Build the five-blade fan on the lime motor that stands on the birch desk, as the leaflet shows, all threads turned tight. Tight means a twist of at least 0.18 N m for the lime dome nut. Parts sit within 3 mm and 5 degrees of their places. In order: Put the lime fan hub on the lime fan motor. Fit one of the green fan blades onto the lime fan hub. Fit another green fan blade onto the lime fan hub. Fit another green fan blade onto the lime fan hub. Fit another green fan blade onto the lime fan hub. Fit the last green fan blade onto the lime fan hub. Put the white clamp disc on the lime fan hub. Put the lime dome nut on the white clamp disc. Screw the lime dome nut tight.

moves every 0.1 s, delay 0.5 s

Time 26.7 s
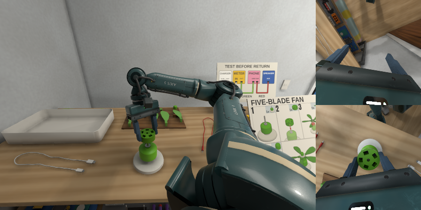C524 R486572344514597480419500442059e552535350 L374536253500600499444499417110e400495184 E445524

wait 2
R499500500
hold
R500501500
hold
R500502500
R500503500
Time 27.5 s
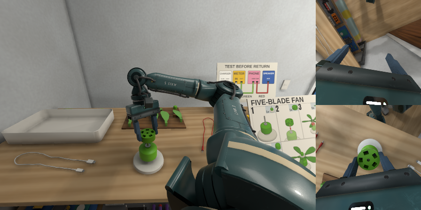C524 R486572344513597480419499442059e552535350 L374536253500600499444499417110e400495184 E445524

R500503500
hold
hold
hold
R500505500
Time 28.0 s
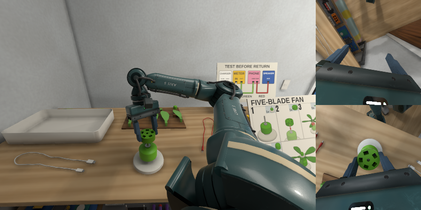C524 R486573344513597480419499442059e552535350 L374536253500600499444499417110e400495184 E445524

R501510500
R501515500
R500517500
R500514500
R500509500
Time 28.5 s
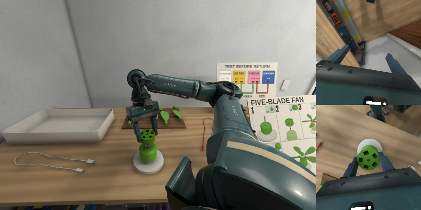C524 R486574344513597480419499442059e552535350 L374536253500600499444499417110e400495184 E445524

R500504500
hold
hold
R500502500500500500517
hold
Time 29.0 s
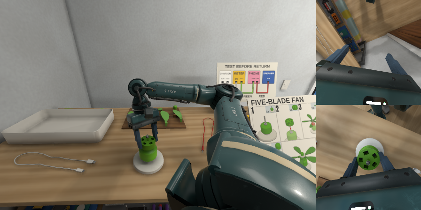C524 R486581344513597480419499442059e553537350 L374536253500600499444499417110e400495184 E445524

hold
hold
hold
R500500500
hold
hold
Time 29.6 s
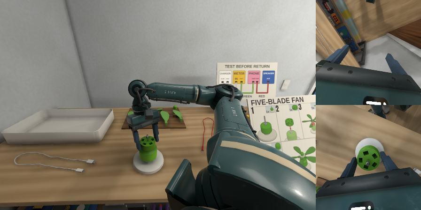C524 R486582344513597480419499442073e553537350 L374536253500600499444499417110e400495184 E445524

R500497500
R500491500
R500482506501501500500
R500474515502504501500
R501472530503508501500
R502477547504512502500
R503485558505514502500
R503491563506515502500e492492502
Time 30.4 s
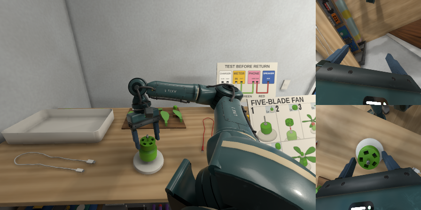C524 R486580344513597480419499442076e553537350 L374536253500600499444499417110e400495184 E445524

R503499564507515502500
R503508564507516502500
R504520562507516501500
R504530558508516500500
R503533549507514500500
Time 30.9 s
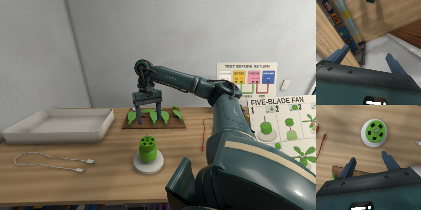C524 R486568363507598484410500456076e552535350 L374536253500600499444499417110e400495184 E445524

R503531539506511501500
R502526527505508501500
R501520514
R500514505
R500509501
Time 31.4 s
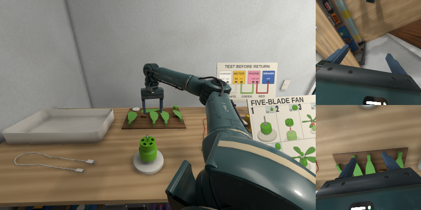C524 R488574397501600494401500485076e544533352 L374536253500600499444499417110e400495184 E445524

R500505500
hold
hold
hold
hold
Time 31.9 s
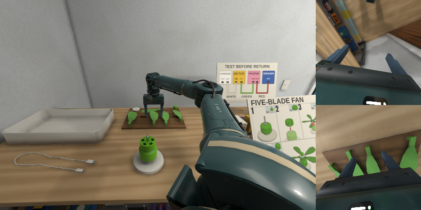C524 R489587409500600500400500497076e540536354 L374536253500600499444499417110e400495184 E445524

hold
R499505499500501500460
R499510499500501500460
R500516499500500500460
R500519499500500500500e500500500
R501517499e501502500
R500511500e500501500
Re500501500
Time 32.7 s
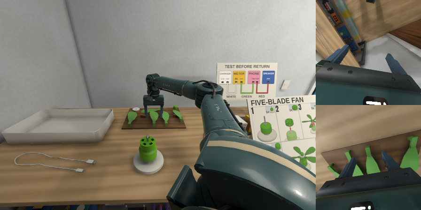C524 R488589409500600500400500497075e540536354 L374536253500600499444499417110e400495184 E445524

hold
R500500500
hold
R500500500500500500465
R500500500
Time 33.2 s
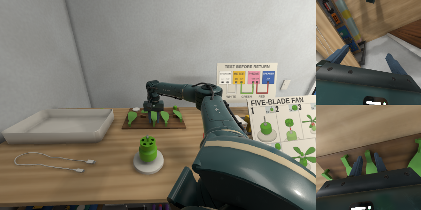C524 R489597409500600500400500497035e540538354 L374536253500600499444499417110e400495184 E445524

hold
hold
hold
hold
hold
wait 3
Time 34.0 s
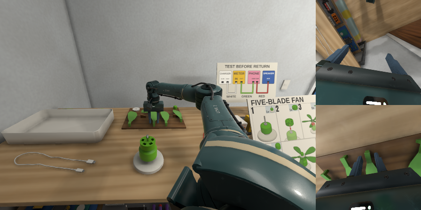C524 R488597409500600500400500497032e540538354 L374536253500600499444499417110e400495184 E445524

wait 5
R500498500
R500493500
R500485500
R500476498500499500500
R497466491500493500500
R494459481500485499500
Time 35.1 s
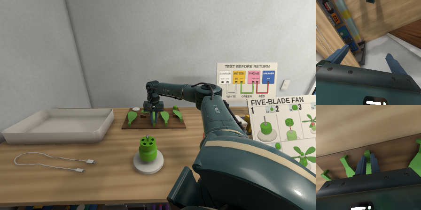C524 R488597409500600500400500497014e540538354 L374536253500600499444499417110e400495184 E445524

R492456469499476499500
R490456460499470500500
R489461453499466500500
R487468448499464499500
R486482443499465499500e507495497
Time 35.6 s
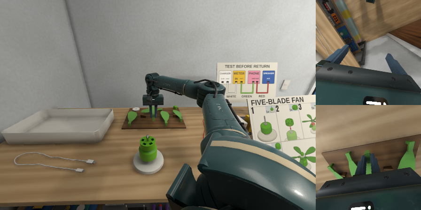C524 R488584406500600500401500490014e541535353 L374536253500600499444499417110e400495184 E445524

R485493439499466499500
R485501439499467499500
R485505441499468500500
R488507449499473500500
R491508460499479500500
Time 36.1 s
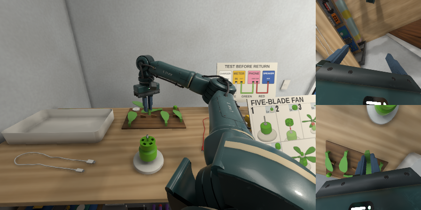C524 R482564382501600501423501436014e547532351 L374536253500600499444499417110e400495184 E445524

R494510476499487500500
R497512489
R499510497499499500500
R500506500
R499503500
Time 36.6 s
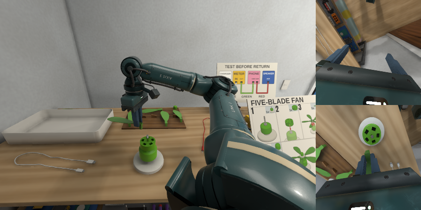C524 R475565352501600503469503405014e548531351 L374537253500600499444499417110e400495184 E445524

hold
hold
hold
hold
R505502499
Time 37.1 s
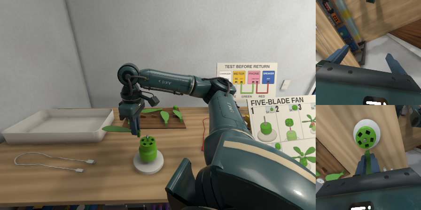C524 R474570347501600502477502403014e547532351 L374537253500600499444499417110e400495184 E445524

R509503498500500501500
R509505497
R506506498
R504507499
R502507500
R500508500
R500509500
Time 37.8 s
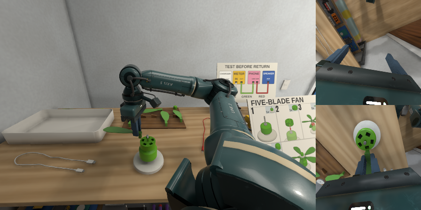C524 R476571347501600502477502403014e549533351 L374537253500600499444499417110e400495184 E445524

R500509500
R500508500
R500505500
hold
hold
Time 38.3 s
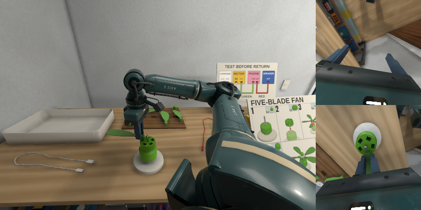C524 R478575346500600502477502403014e551535350 L374537253500600499444499417110e400495184 E445524

R500501500500499500520
hold
hold
hold
hold
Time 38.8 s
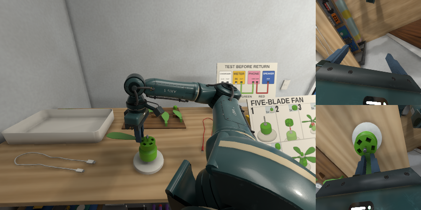C524 R478578346500600502477502403014e552536350 L374537253500600499444499417110e400495184 E445524

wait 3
R500497500
R500491500
R501483504500507500500e499492499
R502477510500517499500
R504480518500530497500
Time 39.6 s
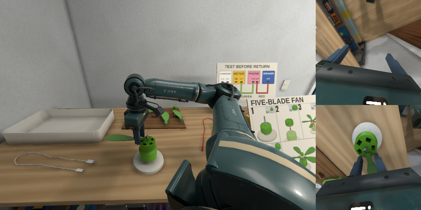C524 R478578346500600502478502403034e552536350 L374537253500600499444499417110e400495184 E445524

R506489525500542496500
R507496529500550495500
R507498530501552495500
R506498531502552495500e495494501
R506498531503552496500
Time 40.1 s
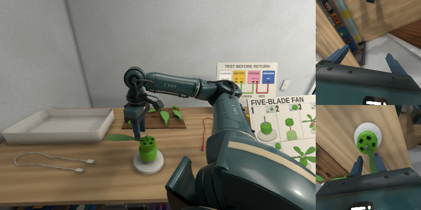C524 R478571348501600502466502406034e551534350 L374536253500600499444499417110e400495184 E445524

R506498531504553498500
R505499530503552500500
R505499531502552502500
R504500531502552502500
R504500531500552503500e499498500
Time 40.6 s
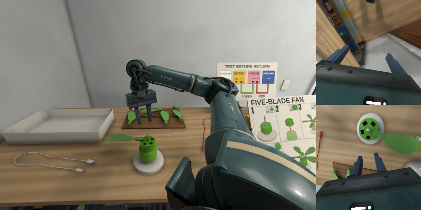C524 R481568364509600497406507468034e548532351 L374536253500600499444499417110e400495184 E445524

R503500530499552504500e500496499
R503499530498552505500
R503500530496552505500
R504501530494552504500
R503501530493551504500
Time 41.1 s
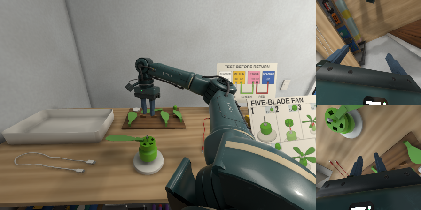C524 R484567379504600493416507554034e547532351 L374537253500600499444499417110e400495184 E445524

R503503531493551503500
R504504531493552502500
R504506530494552501500e491497503
R505508530495551500500e491496502
R505508530496551499500
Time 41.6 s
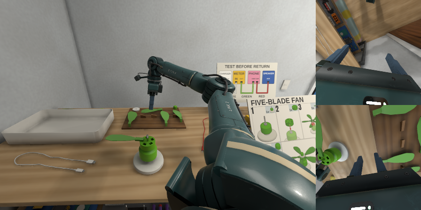C524 R486567397486599490507511599034e546531351 L374536253500600499444499417110e400495184 E445524

R505510530497551499500
R505513530500551499500
R507515529503551500500
R507515529506550501500
R507516528509550502500
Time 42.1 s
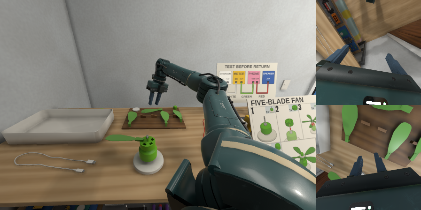C524 R488569414475597497585524548034e541531353 L374536253500600500444499417110e400495184 E445524

R506516528511549504500
R507516528513548507500
R507515526514544509500
R506514523514538510500
R504514516511528509500
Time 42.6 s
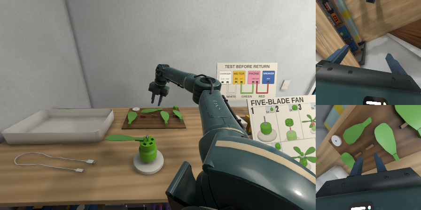C524 R491576430481596520587525458034e537532354 L374536253500600499444499417110e400495184 E445524

R502514508506515505500
R501511503502505502500
R500508501
R500504500
hold
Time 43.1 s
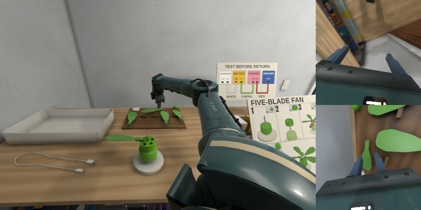C524 R495585445499587550525548416034e536535354 L374536253500600499444499417110e400495184 E445524

hold
hold
hold
hold
R500503502501504499494
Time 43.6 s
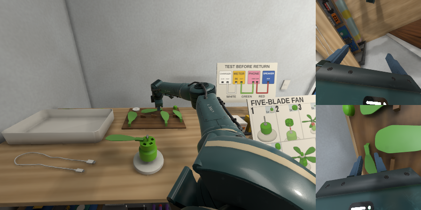C524 R495590447501584554511554416034e536537354 L374536253500600499444499417110e400495184 E445524

R500506505501507498500
R500511508501508497500
R501514510502508497500
R502513510
R501510508
R501505504
R500502501
hold
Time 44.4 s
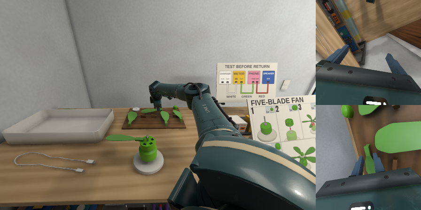C524 R495593449508583555505554416028e530538355 L374536253500600499444499417110e400495184 E445524

hold
R500500500500501500472
hold
hold
hold
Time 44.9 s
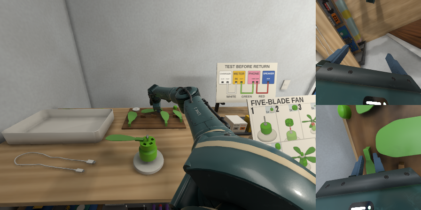C524 R495597452511582555503555417028e524541356 L374536253500600499444499417110e400495184 E445524

R500500500
hold
hold
hold
hold
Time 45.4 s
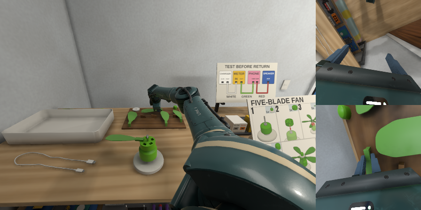C524 R495597452512582555502556417016e524541356 L374536253500600499444499417110e400495184 E445524

R500497500
R500493500
R500483500500499500500
R499474498498497500500
R497470490493485497500
R495470482487472495500
R493473475485461495500
R491477471485455496500
R491479470487451499500
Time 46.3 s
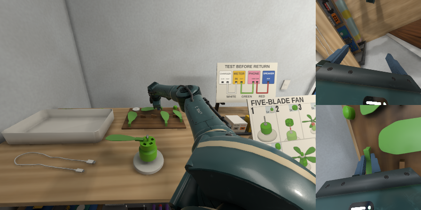C524 R496592452511583555503555417016e525539356 L374536253500600499444499417110e400495184 E445524

R492479470490450501500
R492480469493450502500
R492480467496449502500
R493483466499449502500e508494498
R494485465500449501500
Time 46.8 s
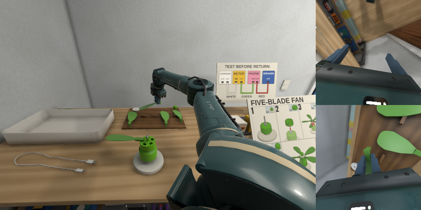C524 R492577440489593535559534427016e532533354 L374536253500600499444499417110e400495184 E445524

R495488464501449499500
R496491463502448498500
R497494462502448497500
R498496462501448496500
R498498462499449495500
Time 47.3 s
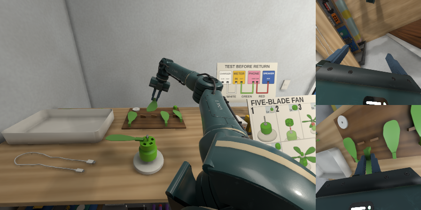C524 R488567423468594505595532504016e538531353 L374536253500600499444499417110e400495184 E445524

R498500462498449494500
R498501462498448496500
R498501462497448498500e501496499
R499502463497448499500e503491498
R498502464498448500500e506490496
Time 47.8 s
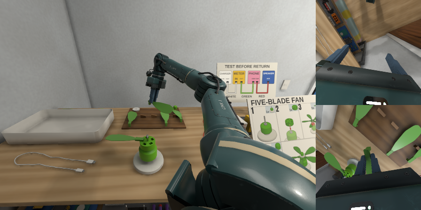C524 R487563402480596482551526582016e540530353 L374536253500600499444499417110e400495184 E445524

R497502465499449501500e506493497
R497502466501449501500e506497498
R497503467502449500500e505498498
R496504468503449498500e502499499
R496504472502455497500e498498500
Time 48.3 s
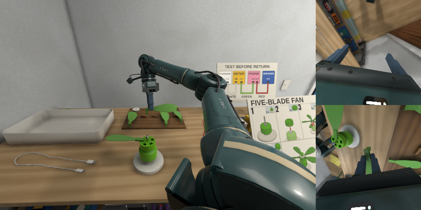C524 R486563382509596474462527588016e540529352 L374537253500600499444499417110e400495184 E445524

R497505477501463496500e497497500
R498508485500477497500
R499511493500489498500
R500510498
R500506500
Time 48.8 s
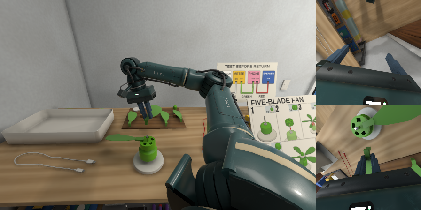C524 R485565364527596497406527520016e543526351 L374536253500600499444499417110e400495184 E445524

R500503501
hold
R500500500
hold
hold
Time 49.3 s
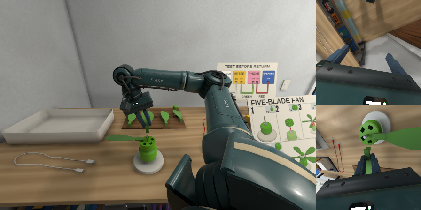C524 R484569358531595506405531492016e542527351 L374536253500600499444499417110e400495184 E445524

hold
R500502496500498501500
R500504492500497501500
R500505492500497501500
R500506493500497501500
R500507496
R500507499
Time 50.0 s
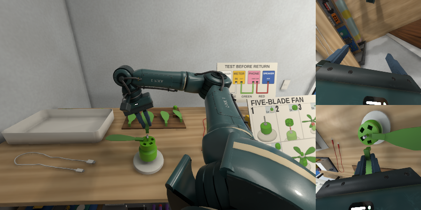C524 R484570358530595506405531492016e542527351 L374536253500600499444499417110e400495184 E445524

R500508500
R500509500
R500510500
R500509500
hold
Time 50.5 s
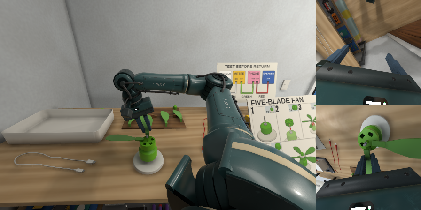C524 R484573355528596508405529487016e544528351 L374536253500600499444499417110e400495184 E445524

R500502500
R500502500500500500500
hold
R500502500500499500500
R498502500500495500500
